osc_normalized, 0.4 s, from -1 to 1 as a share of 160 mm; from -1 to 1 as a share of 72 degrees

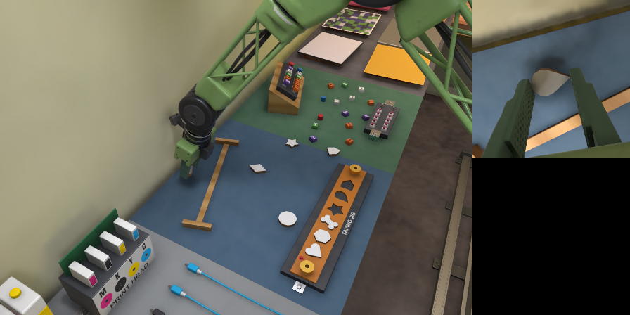R 934 59 31, 26 1 -97, 1 -100 0, 39. Base. Camera 449 649 753, 37 -65 -67, -87 -50 -1

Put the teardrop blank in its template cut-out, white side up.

[-0.350, -0.088, 0.042, 0.005, 0.019, -0.200, 0.43, 0.000, 0.000, 0.000]
